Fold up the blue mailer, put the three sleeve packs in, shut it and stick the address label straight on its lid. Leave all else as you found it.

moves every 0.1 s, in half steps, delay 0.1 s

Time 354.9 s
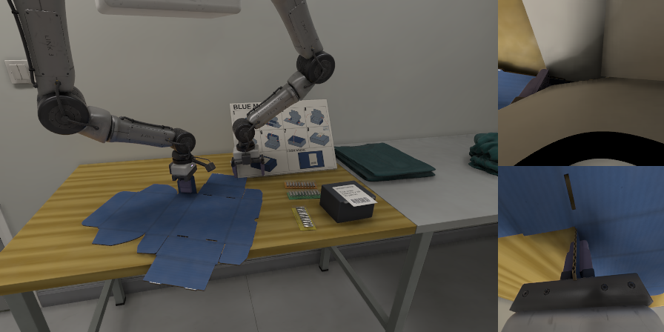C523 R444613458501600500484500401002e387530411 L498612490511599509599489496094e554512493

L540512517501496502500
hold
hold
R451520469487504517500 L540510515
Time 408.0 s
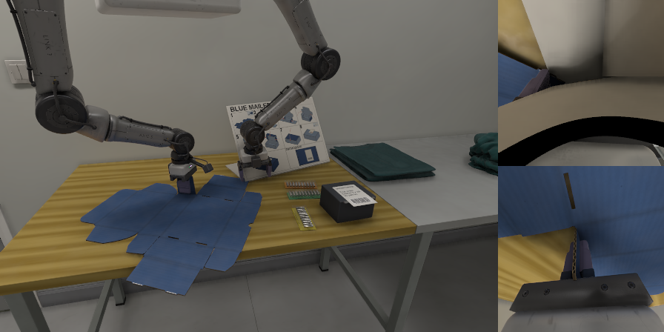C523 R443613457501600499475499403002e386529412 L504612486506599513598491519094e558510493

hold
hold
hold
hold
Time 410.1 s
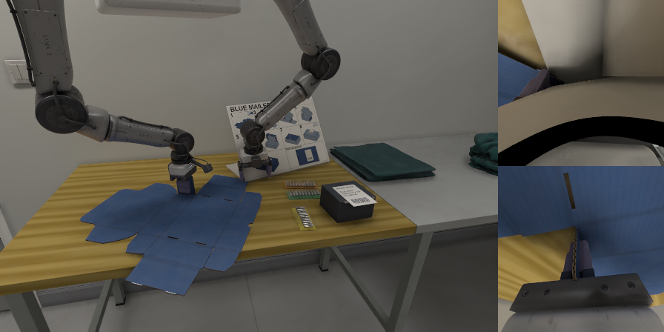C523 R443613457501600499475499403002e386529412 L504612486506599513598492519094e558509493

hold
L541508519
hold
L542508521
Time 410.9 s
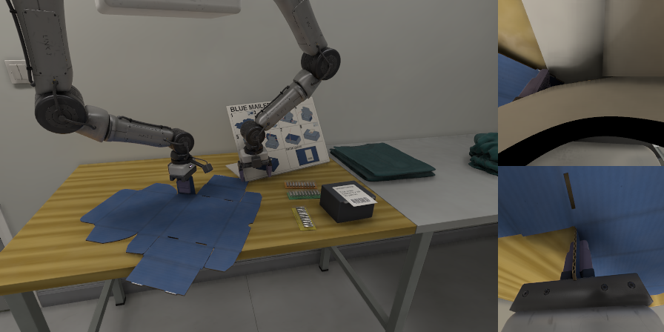C523 R443613457501600499475500403002e386529412 L504612486506599513598492519094e558509493

hold
hold
hold
hold
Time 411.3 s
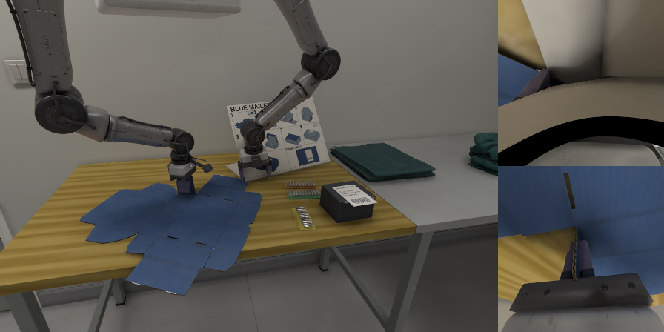C523 R443612457501600499475500403002e386529411 L504612486506599513598491519094e558509493

hold
hold
hold
hold
hold
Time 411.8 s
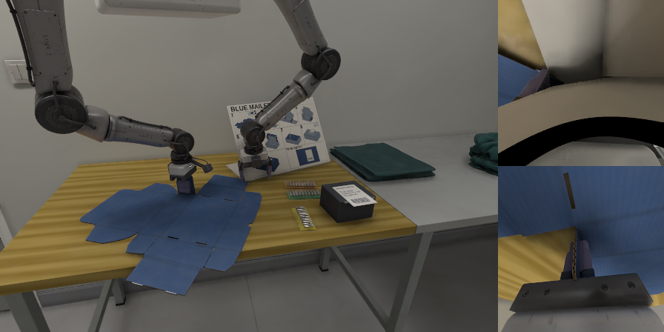C523 R443613457501600499475500403002e386529411 L504612486506599514598492518094e558509493

hold
hold
hold
hold
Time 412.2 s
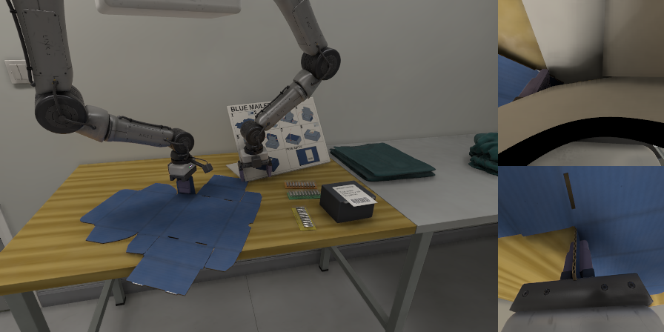C523 R443613457501600499475499403002e386529411 L504612486506599514598491518094e558509493

R452522473
hold
hold
hold
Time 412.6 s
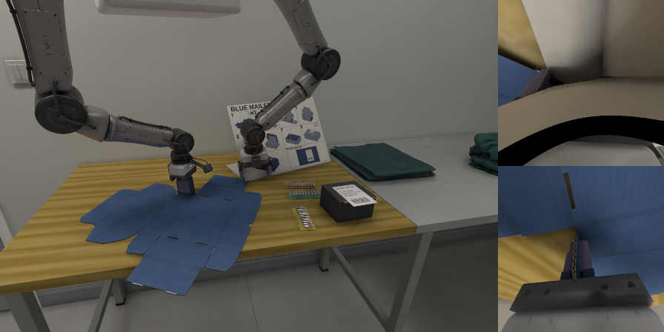C523 R443613457501600499475499403002e386529411 L504612486506599513598491518094e558509493

hold
hold
hold
hold
hold
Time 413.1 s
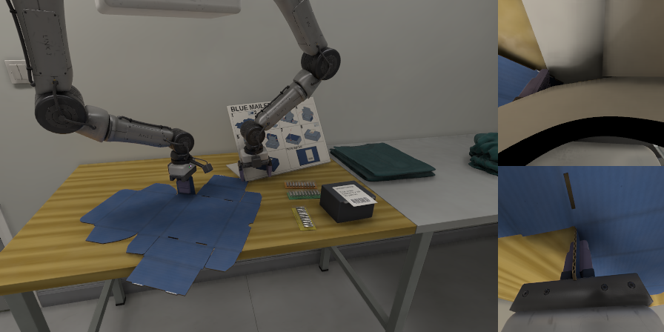C523 R443613457501600499475499403002e386529411 L504612486506599513598491518094e558509493

hold
hold
hold
hold
hold
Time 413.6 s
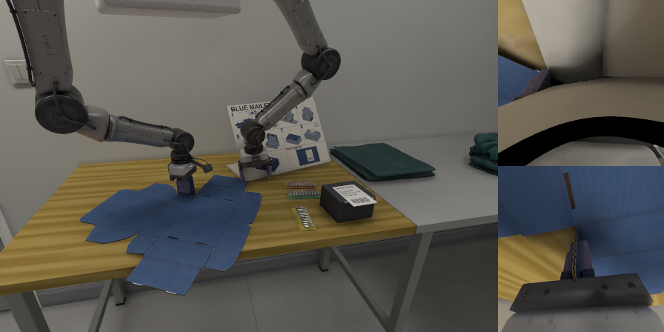C523 R443613457501600499475499403002e386529411 L504612486506599513598491518094e558509493

hold
hold
L540508517
hold
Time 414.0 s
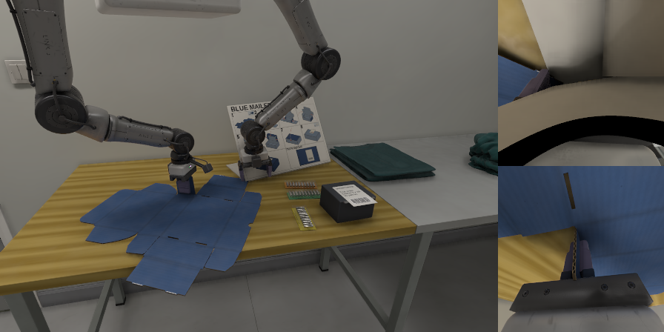C523 R443613457501600499475499403002e386529411 L504612486506599513598491518094e558509493

hold
hold
hold
hold
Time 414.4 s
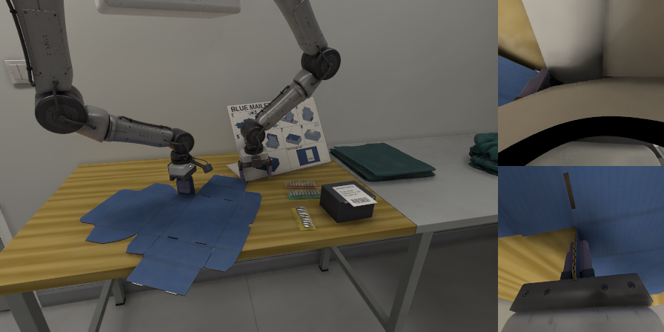C523 R443613457501600499475499403002e386529411 L504612486506599513598491518094e558509493

hold
hold
hold
hold
hold
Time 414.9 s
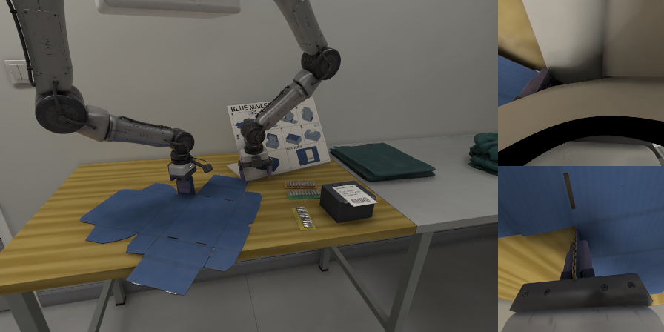C523 R443613457501600499475499403002e386529412 L504612486506599513598491518094e558509493

hold
hold
hold
hold
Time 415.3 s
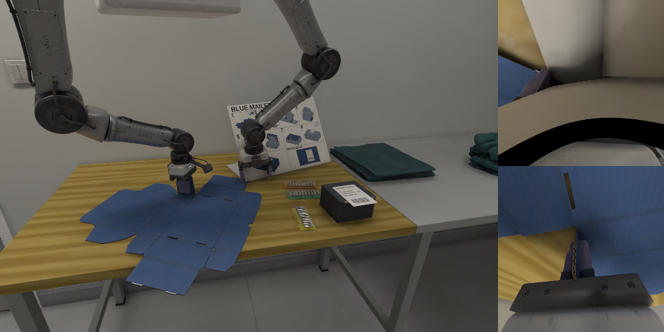C523 R443613457501600499475499403002e385529411 L504612486506599513598491518094e558509493

hold
hold
hold
hold
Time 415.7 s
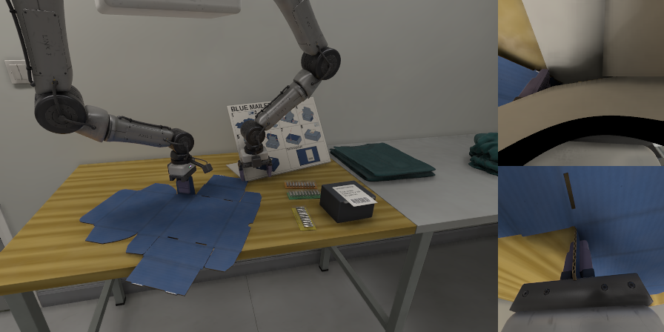C523 R442613457501600499475499403002e386529411 L504612486506599513598491518094e558509493

hold
hold
hold
hold
hold
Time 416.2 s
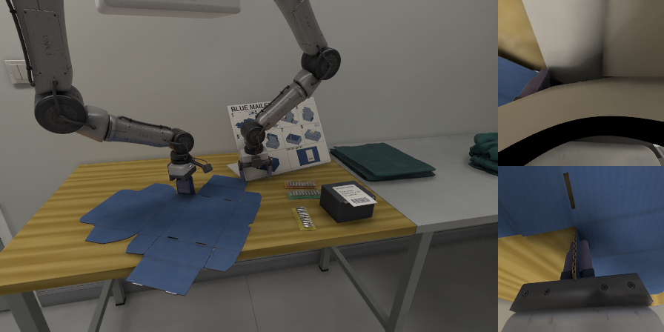C523 R442613457501600499475499403002e386529411 L504612486506599513598491518094e558509493

hold
hold
hold
hold
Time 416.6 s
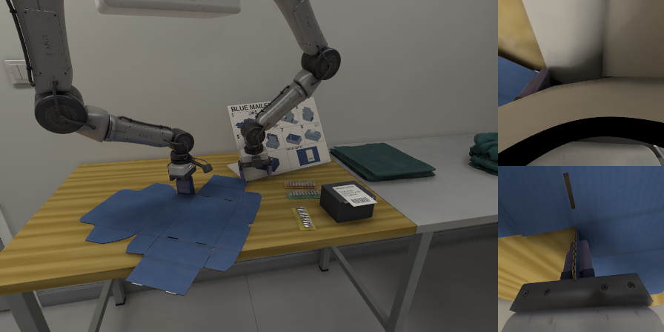C523 R442613457501600499475499403002e386529411 L504612486506599513598491518094e558509493

hold
hold
hold
hold
hold
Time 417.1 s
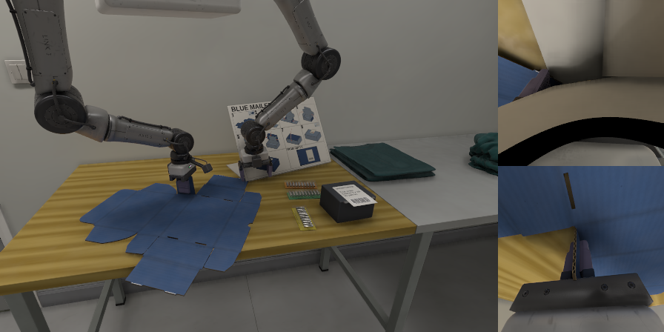C523 R442613457501600499475499403002e385529411 L504612486506599513598491518094e558509493

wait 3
L540508517
R452520473
hold
hold
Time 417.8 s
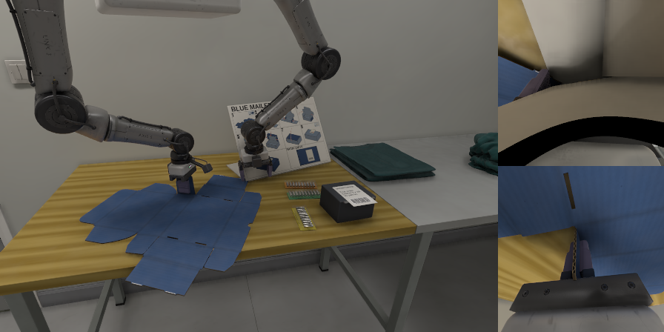C523 R442613457501600499475499403002e385529411 L504612486506599513598491518094e558509493

L543508519
hold
hold
hold
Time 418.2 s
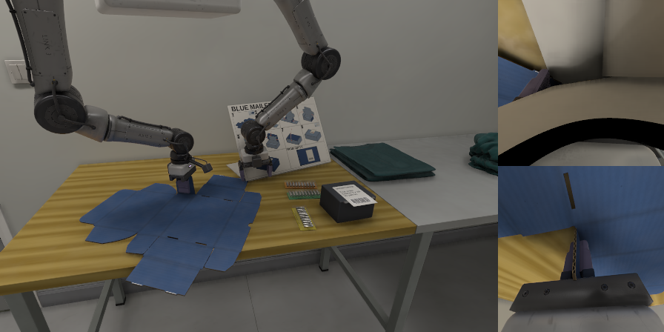C523 R442613457501600499475499403002e385529411 L504612487506599514598491518094e558509493

R450520473
hold
hold
hold
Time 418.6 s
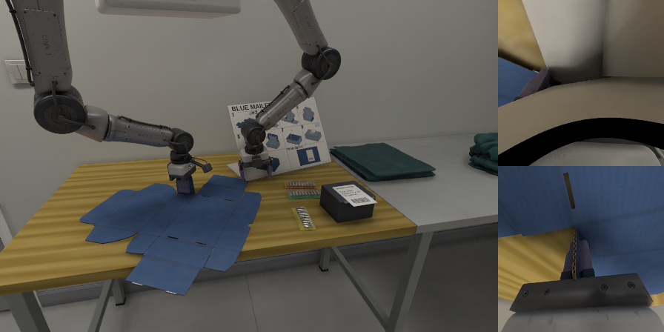C523 R442612457501600499475500403002e385529411 L504612487506599514598492518094e558509493

hold
hold
hold
hold
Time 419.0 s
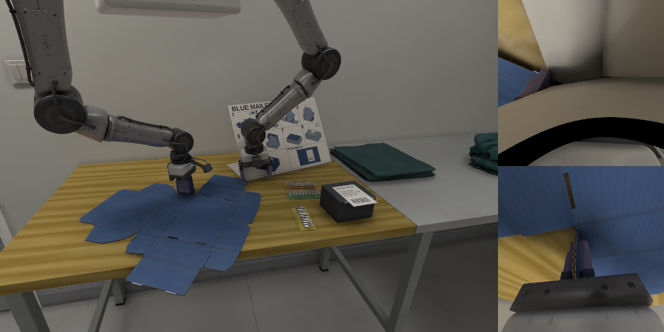C523 R442612457501600499475499403002e385529411 L504612487506599514598491518094e558509493

hold
hold
hold
hold
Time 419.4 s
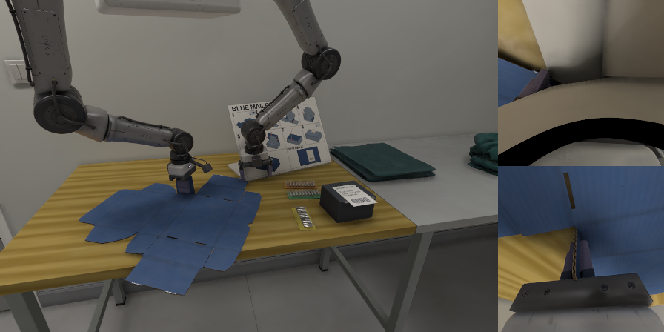C523 R442612457501600499475500403002e385529411 L504612487506599514598491517094e558509493

hold
hold
hold
hold
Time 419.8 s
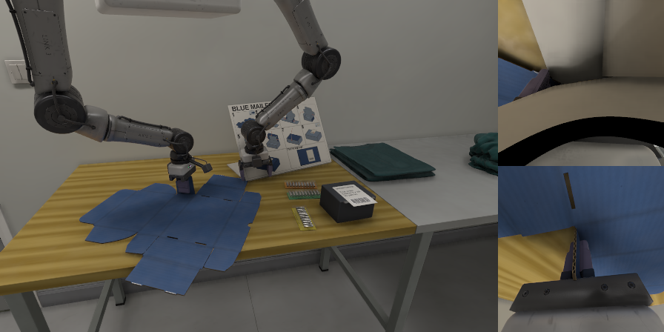C523 R442612457501600499475499403002e385529411 L504612487506599514598491517094e558509493

hold
hold
hold
hold
hold
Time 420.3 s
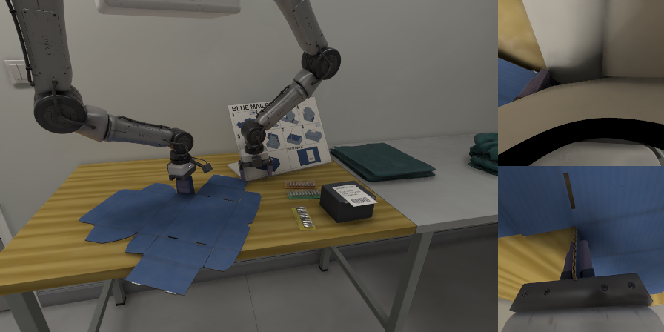C523 R442612457501600499475499403002e385529411 L504612487506599514598491517094e558509493

hold
hold
hold
hold
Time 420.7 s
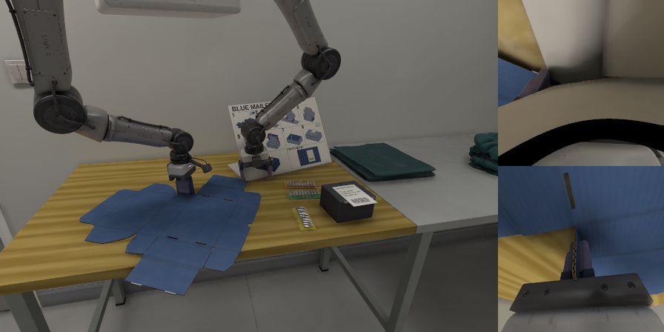C523 R442612457501600499475499403002e385529411 L504612487506599513598491517094e558509493

hold
hold
hold
hold
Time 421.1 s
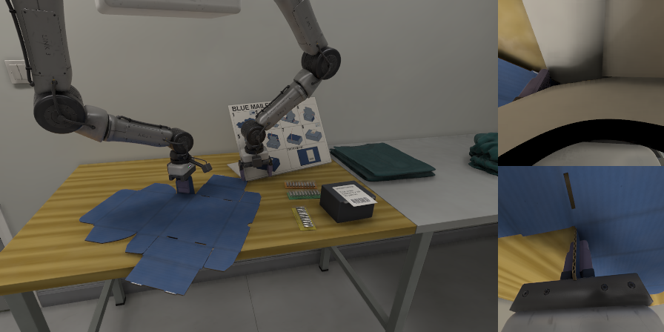C523 R442612457501600499475500403002e385529411 L505612487507599513598491518094e558509493

hold
hold
hold
hold
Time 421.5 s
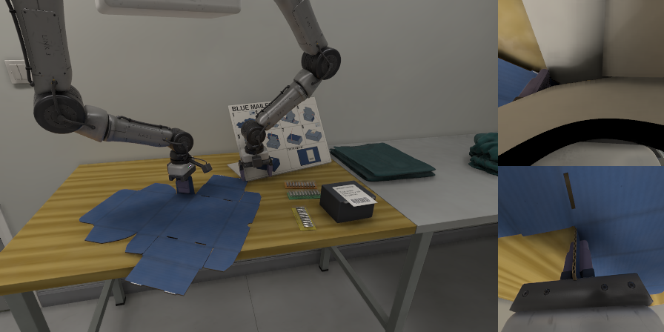C523 R442612457501600499475499403002e385529411 L504612487506599514598491517094e558509493

hold
hold
hold
hold
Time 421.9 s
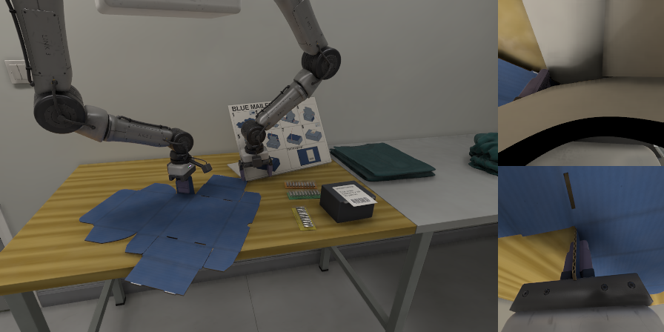C523 R442612457501600499475499403002e385529411 L505612487506599514598491518094e558509493

hold
hold
hold
hold
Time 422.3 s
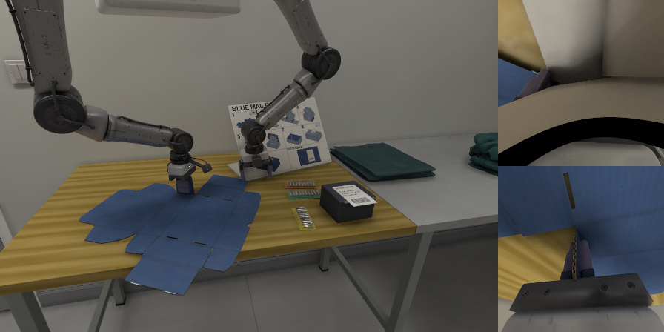C523 R442612457501600499475499403002e385529411 L504612487506599514598491517094e558509493

hold
hold
hold
hold
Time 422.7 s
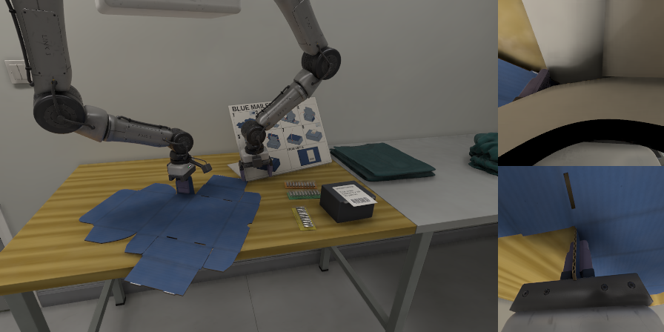C523 R442613457501600499475499403002e385529411 L505612487507599513598491517094e558509493

hold
hold
hold
hold
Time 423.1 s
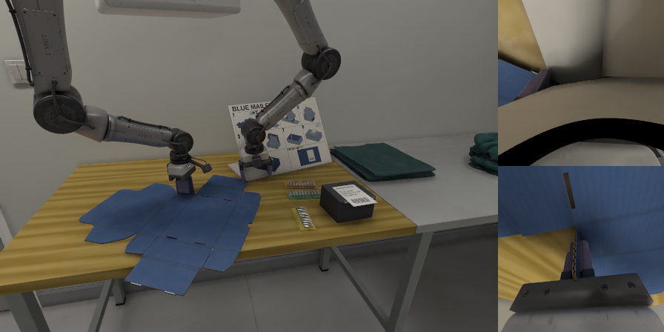C523 R442612457501600499475499403002e385529411 L505612487507599514598491517094e558509493

hold
hold
hold
hold
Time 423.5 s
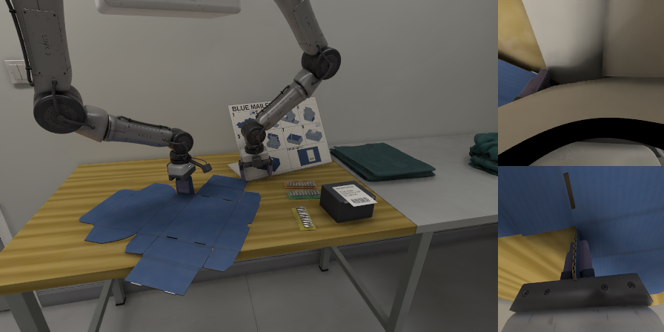C523 R442613457501600499475499403002e385529411 L505612487506599514598491517094e558509493

hold
hold
hold
hold
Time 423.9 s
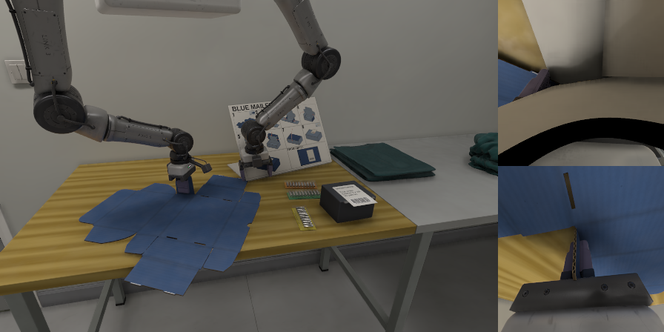C523 R442612457501600499475499403002e385529411 L505612487507599514598491517094e558509493

hold
hold
hold
hold
hold
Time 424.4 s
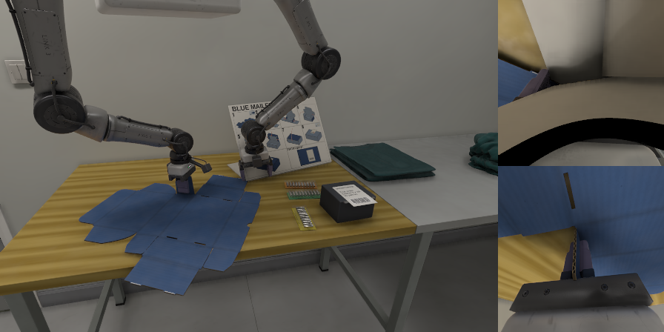C523 R442613457501600499475499403002e385529411 L505612487506599514598491517094e558509493

hold
hold
hold
L539508514
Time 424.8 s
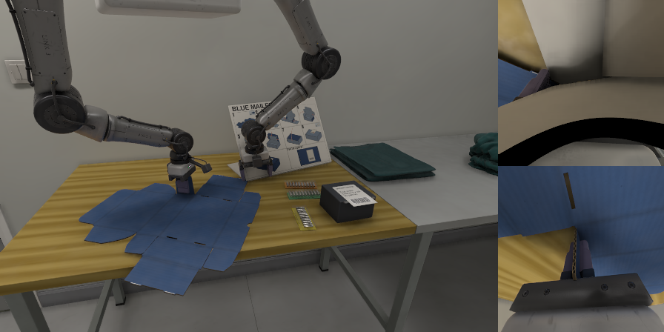C523 R442612457501600499475499403002e385529411 L505612487506599514598491517094e558509493

R456520473
hold
L538508512
R458520473 L536508512
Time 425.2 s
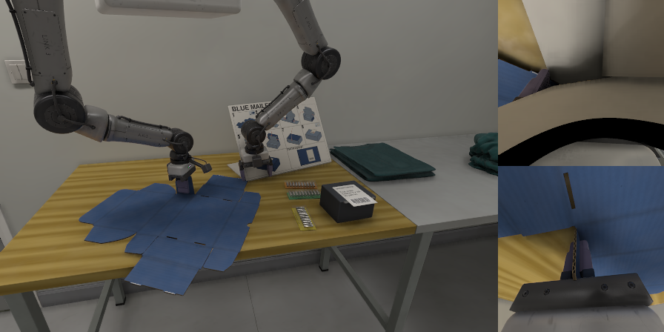C523 R442612457500600499475499403002e385529411 L505612487507599514598491518094e558509493

hold
hold
hold
R459518474 L536508510
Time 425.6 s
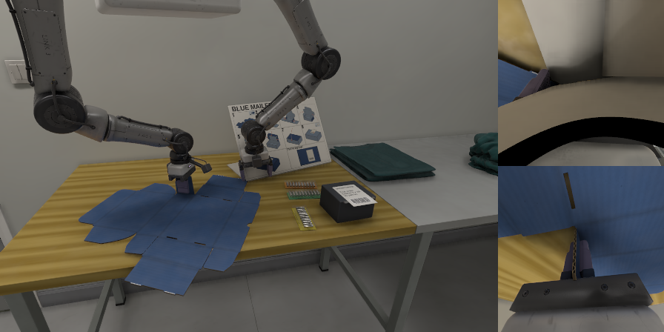C523 R442613457500600499475499403002e385529411 L505612487506599514598491517094e558509493

hold
hold
hold
hold
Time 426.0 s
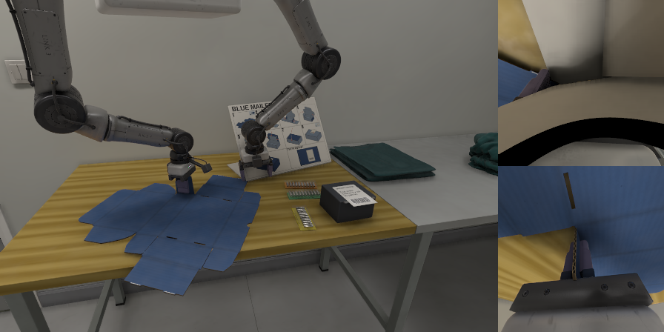C523 R442612457500600499475499403002e385529411 L505612487506599514598491517094e558509493

hold
hold
hold
hold
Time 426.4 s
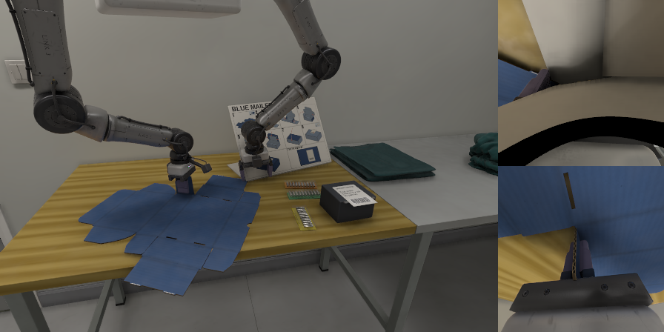C523 R442612457500600499475499403002e385529411 L505612487506599514598491517094e558509493

hold
hold
hold
hold
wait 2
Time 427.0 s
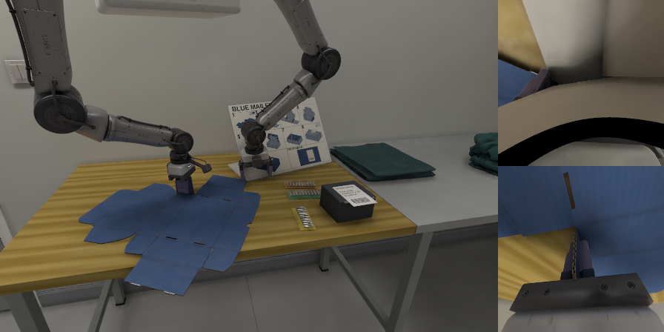C523 R442612457500600498475499403002e385529411 L505612487506599514598491517094e558509493

hold
hold
hold
hold
hold
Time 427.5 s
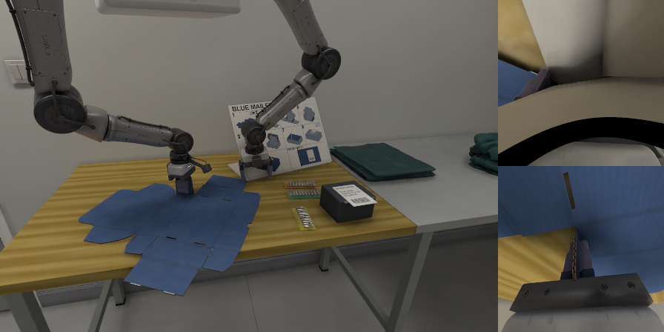C523 R442612457500600499475499403002e385529411 L505612487506599513598491517094e558509493

hold
hold
hold
hold
hold
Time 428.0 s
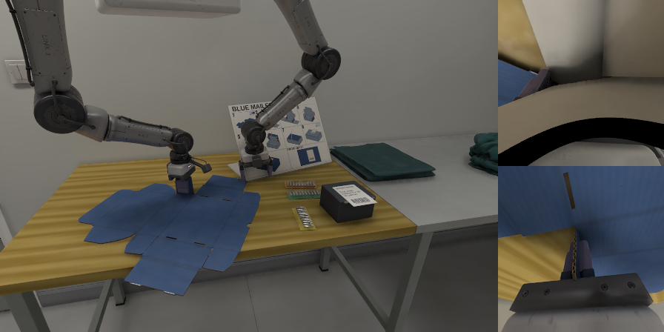C523 R442612457500600499475499403002e385529411 L505612487506599514598491517094e558509493

hold
hold
hold
hold
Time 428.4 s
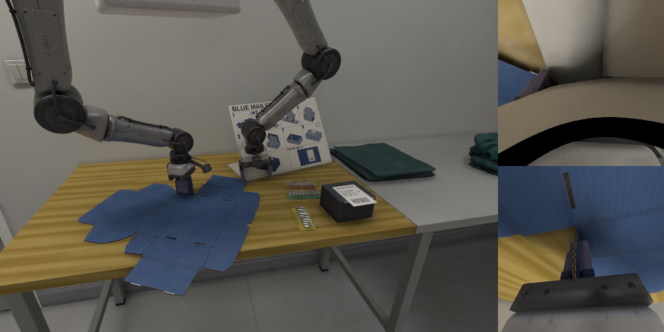C523 R441612457500600498475498403002e385529411 L505613487506599513598491517094e558509493

L536506512
hold
hold
hold
hold
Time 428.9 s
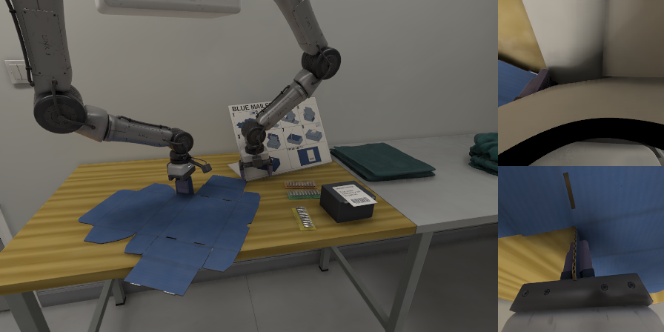C523 R442612457500600499475499403002e385529411 L505612487507599513598491517094e558509493

R459518474 L536508512
L536508512
R459518474
L537508514
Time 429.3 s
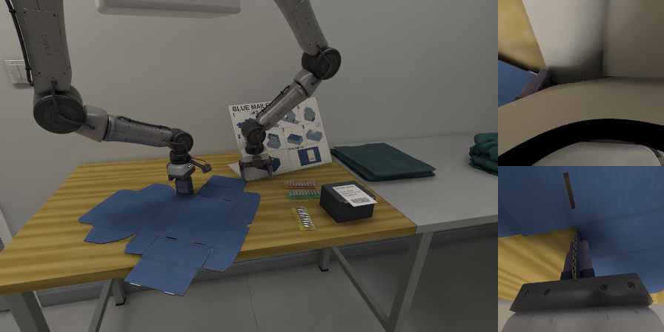C523 R442612457500600499475499403002e385529411 L505612487507599513598491517094e558509493

hold
hold
hold
hold
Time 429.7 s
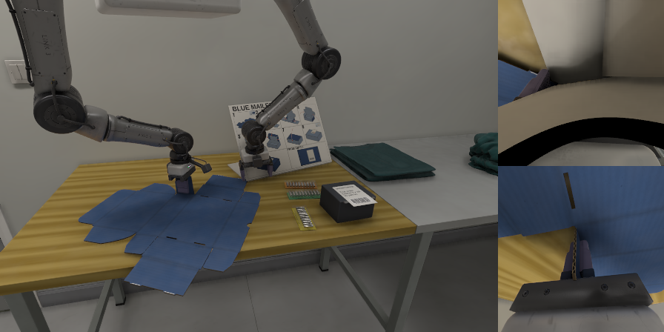C523 R442612457500600499475499403002e385529411 L505612487506599514598491517094e558509493

hold
hold
hold
hold
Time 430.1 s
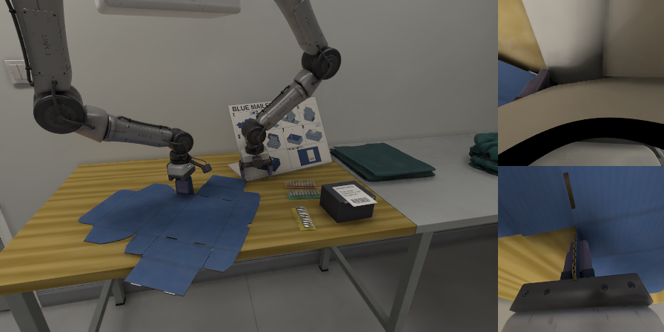C523 R442612457500600499475499403002e385529411 L505612487507599513598491517094e558509493

hold
hold
hold
hold
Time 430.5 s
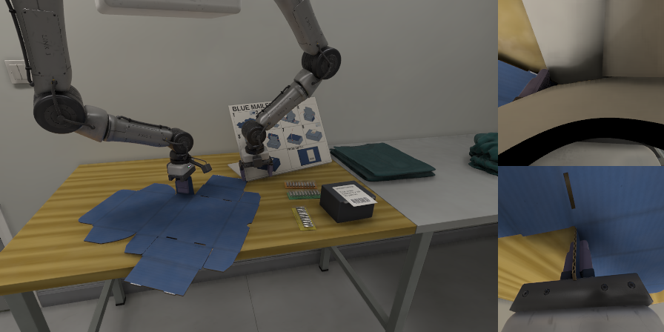C523 R442612457500600499475499403002e385529411 L505612487506599514598491517094e558509493

hold
hold
hold
hold
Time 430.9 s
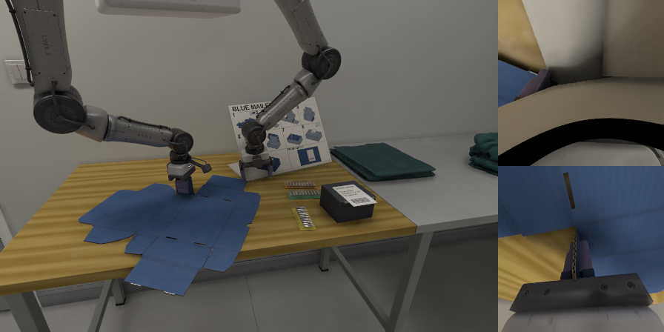C523 R442612457500600499475499403002e385529411 L505613487507599513598491517094e558509493

hold
hold
hold
hold
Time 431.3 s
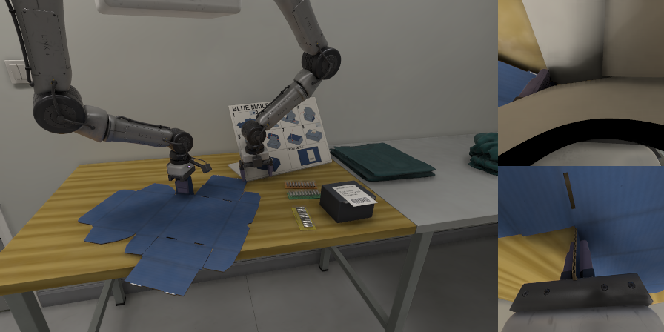C523 R442612457500600499475499403002e385529411 L505612487507599514598491517094e558509493

hold
hold
hold
hold
hold
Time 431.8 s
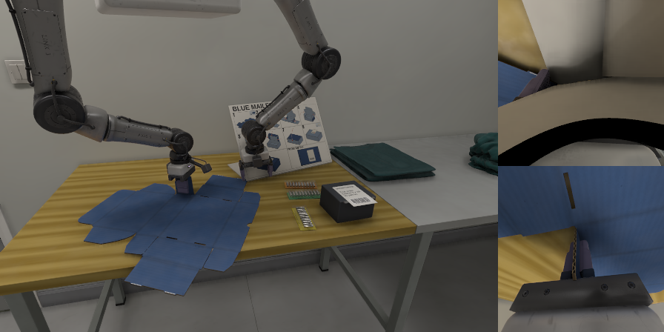C523 R441612457500600499475499403002e385529411 L505612487507599513598491517094e558509493

hold
hold
hold
hold
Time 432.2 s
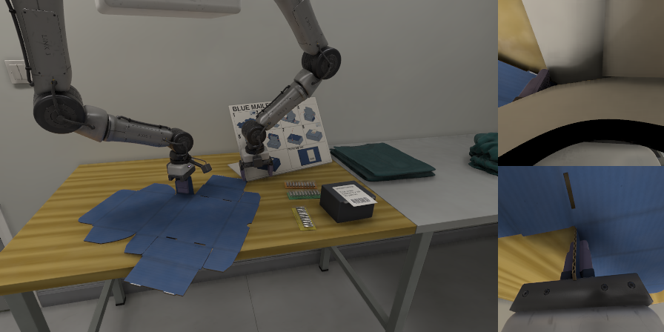C523 R442612457500600499475499403002e385529411 L505612487507599513598491517094e558509493

hold
hold
hold
hold
hold
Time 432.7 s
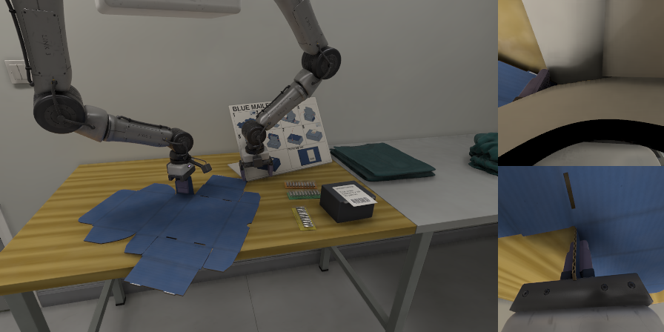C523 R442612457500600499475499403002e385529411 L505612487507599513598491517094e558509493

hold
hold
hold
hold
